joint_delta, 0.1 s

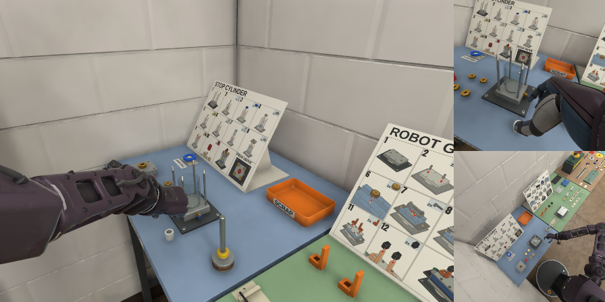R joints 87 78 -120 125 35 -23 86, 415 -200 940, -1 48 -88, 100 3 0, 26, tips 13 13 105, 13 66 105, 6 36 62, -9 34 55, -18 33 49. Torso joints 724. Base. Camera 278 -690 1328, 47 77 -44, 85 -52 -1

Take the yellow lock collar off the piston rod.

R621560425475805550217499t500499500i500500500m500500500l500500501 B500500500
